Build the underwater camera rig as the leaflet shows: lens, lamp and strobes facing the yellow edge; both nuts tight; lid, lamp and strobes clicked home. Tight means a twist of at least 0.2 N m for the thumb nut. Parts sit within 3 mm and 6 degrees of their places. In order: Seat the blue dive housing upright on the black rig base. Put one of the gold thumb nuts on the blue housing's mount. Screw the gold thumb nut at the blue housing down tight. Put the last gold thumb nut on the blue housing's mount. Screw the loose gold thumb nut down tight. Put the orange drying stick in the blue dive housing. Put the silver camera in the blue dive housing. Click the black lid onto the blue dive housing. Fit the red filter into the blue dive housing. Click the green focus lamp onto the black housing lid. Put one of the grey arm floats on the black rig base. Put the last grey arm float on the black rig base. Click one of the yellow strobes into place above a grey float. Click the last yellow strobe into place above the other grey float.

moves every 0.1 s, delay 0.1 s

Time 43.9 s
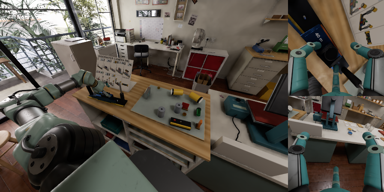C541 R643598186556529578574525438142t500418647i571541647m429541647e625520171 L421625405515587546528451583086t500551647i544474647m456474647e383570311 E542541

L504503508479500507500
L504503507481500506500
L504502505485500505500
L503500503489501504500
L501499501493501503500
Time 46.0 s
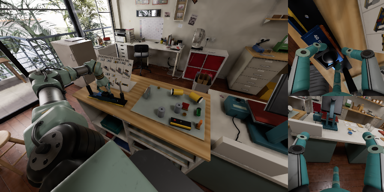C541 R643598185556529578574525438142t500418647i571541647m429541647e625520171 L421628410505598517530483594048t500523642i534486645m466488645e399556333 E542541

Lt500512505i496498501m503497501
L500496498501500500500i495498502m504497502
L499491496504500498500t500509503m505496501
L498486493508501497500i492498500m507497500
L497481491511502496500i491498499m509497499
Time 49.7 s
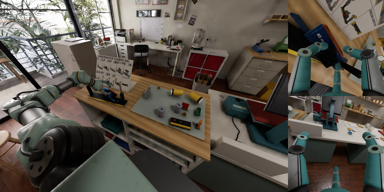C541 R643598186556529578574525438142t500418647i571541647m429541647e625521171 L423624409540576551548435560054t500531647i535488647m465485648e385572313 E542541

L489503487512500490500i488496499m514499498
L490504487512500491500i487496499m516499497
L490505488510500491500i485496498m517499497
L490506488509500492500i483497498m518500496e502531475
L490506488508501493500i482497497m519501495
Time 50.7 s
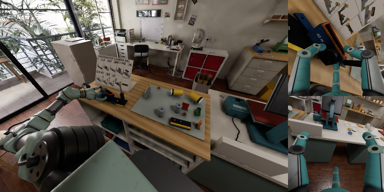C541 R643598186556529578574525438142t500418647i571541647m429541647e625521171 L416627400553552567533415540057t500531647i534481648m466481648e383593292 E542541

L493509490i475502493m526505491
L493509491501500499500i474503492m527506491
L493510492i473503491m528506490
L494509493i472504491m529507490
Li471504490m530507489
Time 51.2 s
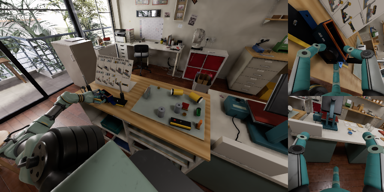C541 R643598186556529578574525438142t500418647i571541647m429541647e625521171 L413632397554550568531413538056t500531647i534481648m466482648e384597287 E542541

Li470505490m531507489
Li469504489m532507488
Li468505489m533507488
Li467505488m534507487
Li466505488m536507487
Li465505488m537507486
Li464505487m538507485
Li463506486
L500499500i462506486m539508484
L500499501i461506485m540508483
Li460507485m541508483
Li459507484m542508482
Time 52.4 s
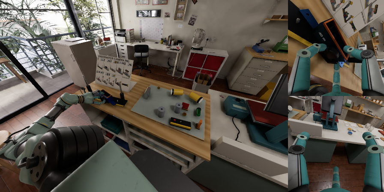C541 R643598186556529578574525438142t500418647i571541647m429541647e625521172 L413633396554550568531413539055t500531647i533483647m466483647e384598287 E542541

Li458507483m543508481
Lm544508481
Li457508482m545508480
Lt500506500i460505483m541505482
Lt500515500i467500487m534500486
Lt500522500i474495491m527495490
Li477493492m525493491
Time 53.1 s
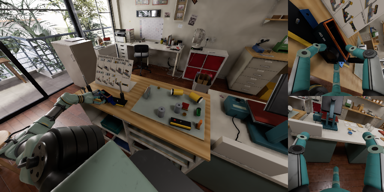C541 R643598186556529578574525438142t500418647i571541647m429541647e625521172 L413633397554550568531413538062t500541647i534482647m466482647e384598287 E542541

Li478492493m522493493
Li480493494m519493494
Li482493495m517494495
Li484493496m515494496
Li486493497m513493497
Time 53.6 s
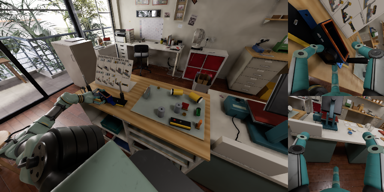C541 R643599186556529578574525438142t500418647i571541647m429541647e625521172 L413632397554549568531413538076t500554647i535476645m466476645e384598287 E542541

Li488493498m511493498
Li490492498m509492498
Li492492499m508492499
Li494492499m506493500
Li496494499m504495500
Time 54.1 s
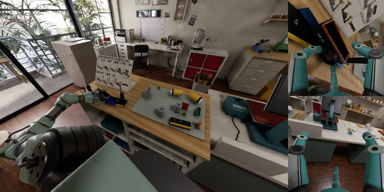C541 R643598186556529578574525438142t500418647i571541647m429541647e625521172 L413632397554550568531413538082t500554647i535470645m465469645e384598287 E542541

Li498495500m502498500
Li501499501m500500501
Li509503502m496502501
Li511505501m493503501
Li510505501m491504501
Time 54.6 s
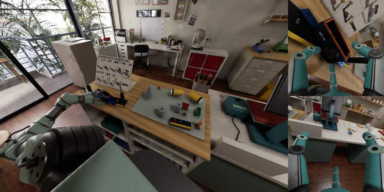C541 R643598186556529578574525438142t500418647i571541647m429541647e625521172 L413633397554550568531413539086t500554647i537467646m465466646e384598287 E542541

Li508505500m491505500
L500499499499500500500m493505500
L501497501496500503500
L502495502492501507500i501501500
L504492505488501511500m499500500
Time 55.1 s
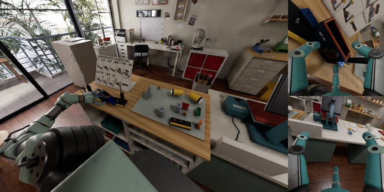C541 R643598186556529578574525438142t500418647i571541647m429541647e625521172 L413633397553552567532415541091t500554647i547473647m454473647e384597287 E542541

L505490506485502513500e490457528
L506490507483501514500
L506491507482501514500
L507493506482501515500
L506495506482500515500
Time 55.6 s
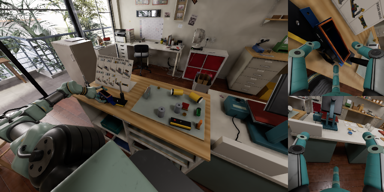C541 R643598186556529578574525438142t500418647i571541647m429541647e625521171 L415630399543574552547433557092t500554647i547473647m454473647e380581298 E542541

L506496505482500515500
L505497505482500515500m501500500
L505498505482500515500t500496500i494503500m506503500
L505499505482500515500t500498500i498501500m501501500
L505501505482500515500t500495500i493504500m506504500
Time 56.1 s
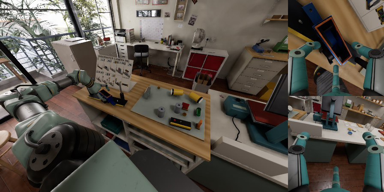C541 R643598186556529578574525438142t500418647i571541647m429541647e625521171 L416630401526592530559460570087t500552647i545474647m456474647e384565314 E542541

L504504504482500515500t500500499i501499500m498499500
L504505503483500515500t500501500
L503505502485500513500t500502500
L503504501488500511500
L502503501491500508500i501500500
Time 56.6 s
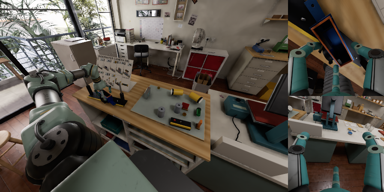C541 R643598185556529578574525438142t500418647i571541647m429541647e625521171 L417633402506600507564491576087t500552647i544474647m455474647e396558330 E542541

L501501500495500505500
hold
L499498499499500501500
L500498499
hold
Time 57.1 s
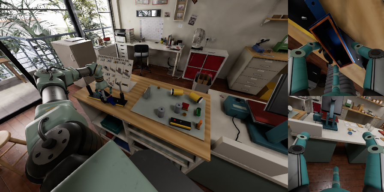C541 R643598185556529578574525438142t500418647i571541647m429541647e625521171 L417634402500600500564500577088t500552647i545474647m455474647e401556336 E542541

hold
hold
Lt500496500i496502500m504502500
Lt500488500i490506500m510506500
Lt500488500i490506500m510506500
Lt500488500i490506500m510506500
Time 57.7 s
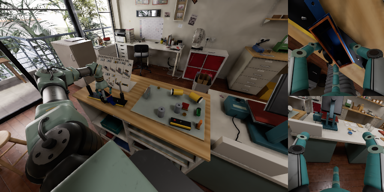C541 R643598185556529578574525438142t500418647i571541647m429541647e625521171 L418634402500600500564500577075t500545647i540477647m460477647e402556336 E542541

Lt500499500i499501500m501501500
Lt500495499i494504499m505504499
Lt500489497i489508496m511508496
Lt500486496i485511495m515510495
Li488510496m512510496
Lt500483496i487512496m510511497
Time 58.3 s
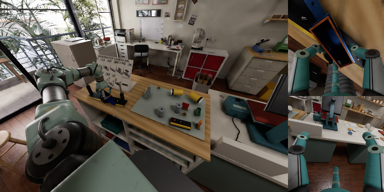C541 R643598185556529578574525438142t500418647i571541647m429541647e625521171 L418634402500600500564500577061t500542646i532479646m470479645e402556336 E542541

L500496499i488512496m508511497
L499489499t500484497i489512497m507512498
L500480499500499500500
L501476499500496500500i492513497
L502477499501493500500
L504484499501487500500i495513497m505512497
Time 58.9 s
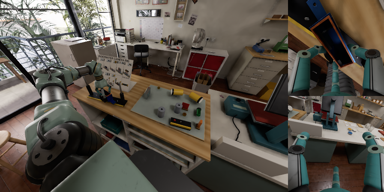C541 R643598185556529578574525438142t500418647i571541647m429541647e625521170 L418630402500600500564500577058t500543647i528481646m471481646e401556335 E542541

L505490499501481500500i489509496m511509496
L506495499500478500500
L506498499500478500500
L505498499500482500500
L504498499500486500500
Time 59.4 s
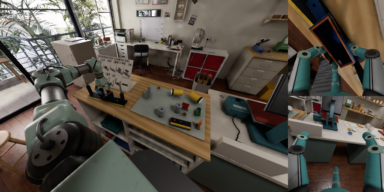C541 R643598185556529578574525437142t500418647i571541647m429541647e625521171 L419626402500600500543500590056t500542647i527480646m473481645e401556335 E542541

hold
hold
Lt500483496i491512496m508510497
hold
hold
hold
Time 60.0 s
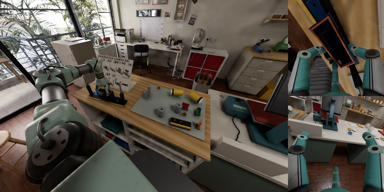C541 R643598185556529578574525438142t500418647i571541647m429541647e625521171 L420627403501600500532500595056t500542647i527480646m474481645e401556336 E542541

hold
L501496498
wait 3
L499500498501500502500i492513496m507511497
L499503498501500504500
L499506498
L500506499
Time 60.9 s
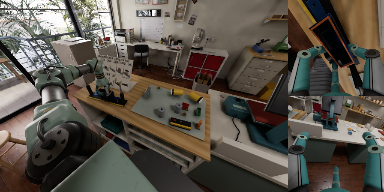C541 R643598185556529578574525438142t500418647i571541647m429541647e625521171 L420627402499600500532500595056t500542647i527481646m474481645e401556336 E542541

L500506499
L500505499
L500503498
Lm505511497
hold
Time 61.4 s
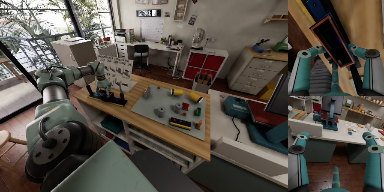C541 R643598185556529578574525438142t500418647i571541647m429541647e625521171 L420630402497600500532500595056t500542647i527481646m474481645e402556336 E542541

hold
hold
L500499498
L500502498
L500504498
L500504499
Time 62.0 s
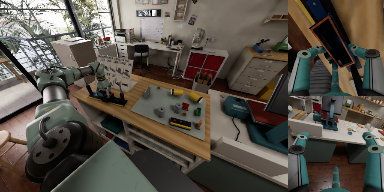C541 R643598185556529578574525438142t500418647i571541647m429541647e625521171 L420632402497600501532500595056t500542647i527481646m474481645e402556336 E542541

L500502499
hold
Li492513496m504511498
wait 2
L500498499t500491498i496506498m502505499
Lt500499500i501500500m501500500
Lt500501500i501499500m499499500
Lt500503500i503499500m497499500
Lt500504500i503498500m496498500
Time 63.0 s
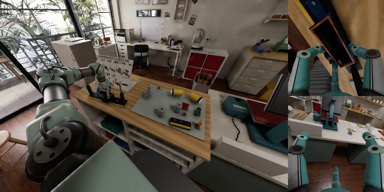C541 R643598185556529578574525438142t500418647i571541647m429541647e625521171 L420633402497600501532500595058t500544647i528480646m474481645e402556337 E542541

Lt500508500i511495501m487494501
Lt500505499i515494500m483494501
Lt500500499i516495500m481493501
L500499498i509498500m487496501
Lt500498500i501501500m498500500
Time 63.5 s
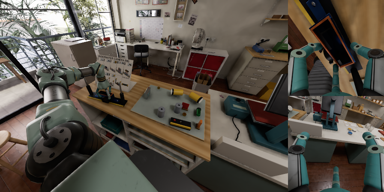C541 R643598185556529578574525438142t500418647i571541647m429541647e625521171 L420633402497600501532500595083t500550646i543475646m457475646e402556337 E542541

Lm502502500
Lm504502500
hold
hold
L500485499
L501473499500499500500
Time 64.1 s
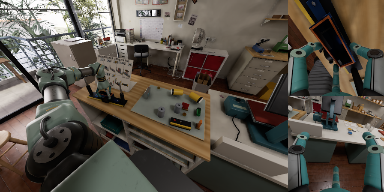C541 R643598185556529578574525438142t500418647i571541647m429541647e625521171 L420633402497600501532500595081t500548646i542476646m458476646e402556337 E542541

L504463503501494500500
L508464508501489499500
L512472513502483499500
L515481517502479499500
Re500500501 L516488519503477499500e519491515
